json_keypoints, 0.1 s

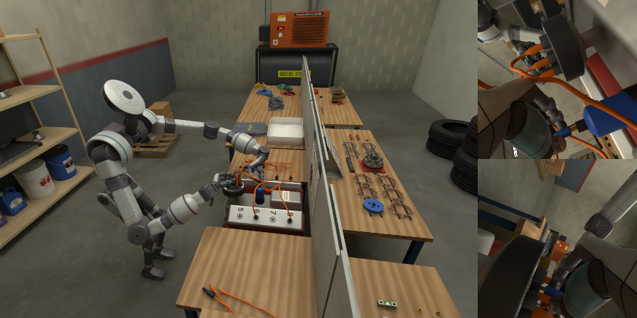R 718 38 177, 77 60 -20, -60 80 9, 7, tips 20 44 153, 33 71 155, 9 70 154. L 894 54 182, 46 -87 -16, 88 48 -7, 7, tips 21 -45 153, 34 -72 155, 9 -72 154. Base. Camera 1048 -1279 1148, -18 84 -52, 98 18 -4
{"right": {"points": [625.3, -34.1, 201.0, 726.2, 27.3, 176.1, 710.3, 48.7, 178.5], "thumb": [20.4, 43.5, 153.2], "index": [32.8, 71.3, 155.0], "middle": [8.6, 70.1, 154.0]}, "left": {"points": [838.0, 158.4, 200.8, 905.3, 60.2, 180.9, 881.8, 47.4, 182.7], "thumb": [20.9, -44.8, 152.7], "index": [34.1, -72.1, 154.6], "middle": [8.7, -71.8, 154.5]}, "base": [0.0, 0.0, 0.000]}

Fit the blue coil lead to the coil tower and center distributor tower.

{"right": {"points": [626.1, -34.1, 199.5, 724.9, 30.1, 174.7, 712.9, 46.1, 176.5], "thumb": [25.0, 74.3, 141.2], "index": [30.2, 54.5, 148.2], "middle": [7.6, 56.7, 147.3]}, "left": {"points": [838.2, 157.4, 195.7, 902.5, 57.6, 176.1, 885.0, 48.0, 177.5], "thumb": [24.5, -73.0, 140.7], "index": [31.2, -56.9, 148.7], "middle": [8.2, -57.9, 147.4]}}
